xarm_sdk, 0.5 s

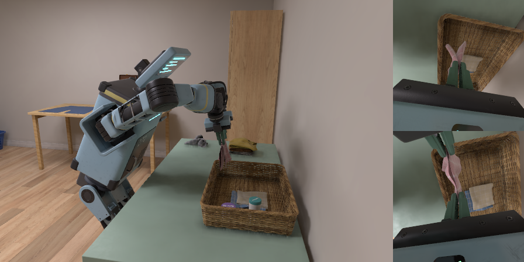R 503 -53 247, 19 27 -94, 98 0 20, 4. L 503 43 245, 20 -20 -96, 98 -1 20, 5. Base. Camera 625 -1301 622, -18 95 -25, 98 19 1
right.set_servo_cartesian([503.4, -53.3, 246.7, 168.2, -15.1, 93.0])
right.set_gripper_position(32)
left.set_servo_cartesian([502.7, 43.4, 245.1, 168.0, 11.1, 86.8])
left.set_gripper_position(39)
base.move(0.0, 0.0, 0.0)

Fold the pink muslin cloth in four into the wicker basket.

right.set_servo_cartesian([499.4, -53.4, 248.9, 167.8, -15.2, 93.0])
right.set_gripper_position(0)
left.set_servo_cartesian([498.5, 43.0, 247.3, 167.7, 11.0, 86.7])
left.set_gripper_position(49)
base.move(3.2, 0.5, 0.0)
